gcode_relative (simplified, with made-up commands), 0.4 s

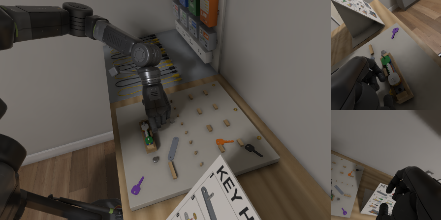R 299 46 563, 0 0 -100, 100 0 0, 11, tips 18 29 106, 17 65 108, 6 44 74, -10 40 66, -21 39 60. L 376 221 46, -12 -3 -99, -27 96 0, 15, tips 17 -26 106, 18 -69 108, 6 -43 74, -10 -40 66, -22 -39 60. Base. Camera 472 -204 533, -8 71 -70, 99 -1 -12

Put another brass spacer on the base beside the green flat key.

T1 G91 G1 X-0.5 Y0.0 Z0.1 A0.0 B0.0 C0.0 S11.2
T2 G91 G1 X-0.2 Y-0.6 Z-5.5 A0.0 B0.0 C0.0 S7.9
T2 M100 (thumb) 1.1 -5.0 0.0
T2 M100 (index) -0.1 5.7 -0.6
